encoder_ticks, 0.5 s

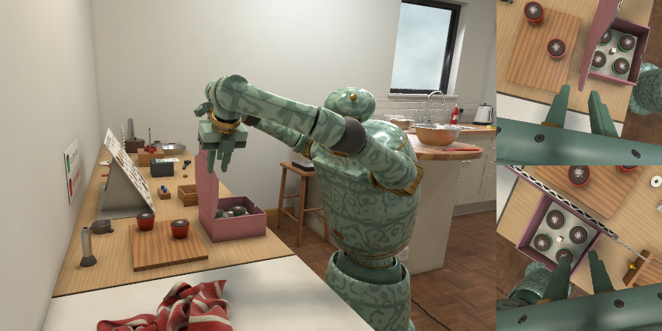R joints 138 19 -92 68 -102 111 -31, 640 -70 229, 11 22 -97, 73 -68 -7, 26. L joints 139 19 -104 41 -86 117 -100, 693 157 248, 3 -42 -91, -100 -6 -1, 27. Torso joints 115. Base. Camera 908 947 448, -35 -91 -23, -94 35 3
3620,2260,1000,2817,886,3315,1700,26,3634,2267,861,2512,1070,3378,910,27,115,0,0,2048

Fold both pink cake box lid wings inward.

3640,2236,942,2655,917,3389,1283,26,3625,2236,855,2462,1073,3408,847,27,115,0,0,2048
